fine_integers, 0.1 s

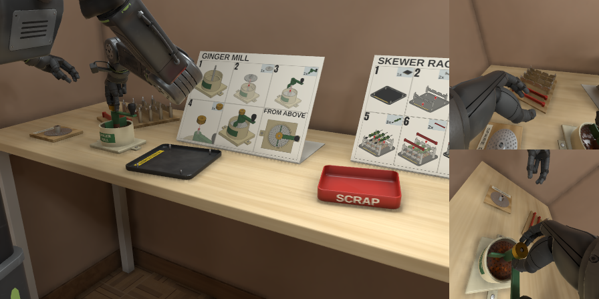R 514 10 127, 0 0 -100, 73 68 0, 36, tips 13 15 104, 20 63 105, 6 64 105, -8 33 55, -18 33 50. L 593 198 192, 7 -67 -74, -99 -11 0, 33, tips 12 -16 104, 20 -62 106, 5 -62 105, -8 -34 56, -17 -33 50. Base. Camera -611 -636 417, 91 25 -33, 25 -97 -3
51431,956,12687,12533,28795,-21,3597,1311,1490,10449,1979,6330,10529,562,6365,10509,-816,3340,5512,-1791,3303,5023,59313,19792,19206,19040,-16965,7323,3321,1241,-1629,10426,2014,-6184,10554,519,-6235,10525,-832,-3377,5599,-1750,-3278,4986,0,0,0

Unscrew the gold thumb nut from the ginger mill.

51459,873,12712,12530,28798,-20,2912,1211,2040,10449,1979,5780,10529,562,5815,10509,-819,3331,5505,-1773,3313,5027,59317,19809,19201,19047,-16974,7320,3378,1234,-1580,10437,2018,-6203,10557,516,-6254,10530,-837,-3382,5618,-1811,-3275,4944,-1,-1,0
